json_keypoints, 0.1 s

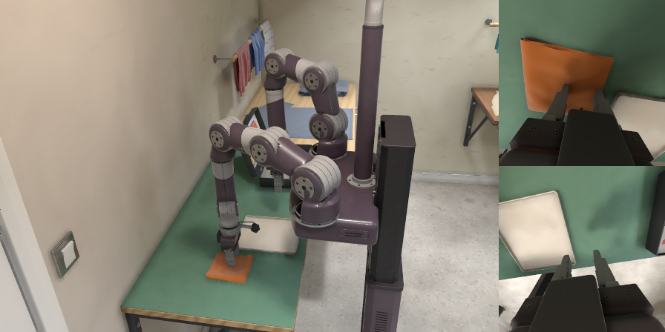R 256 -284 140, 0 0 -100, 4 -100 0, 43. L 365 33 15, -1 -2 -100, 4 -100 2, 48. Base. Camera -45 1204 1040, 24 -85 -47, -97 -24 -6
{"right": {"points": [256.1, -284.5, 260.1, 254.6, -252.6, 140.2, 256.9, -315.8, 140.1]}, "left": {"points": [366.5, 35.3, 135.2, 366.8, -1.0, 15.9, 364.2, 66.7, 14.5]}, "base": [0.0, 0.0, 0.000]}

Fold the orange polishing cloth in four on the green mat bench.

{"right": {"points": [256.2, -284.6, 260.1, 254.7, -252.7, 140.2, 257.0, -316.0, 140.0]}, "left": {"points": [366.5, 36.2, 142.4, 366.8, -0.5, 23.2, 364.2, 67.3, 21.7]}}
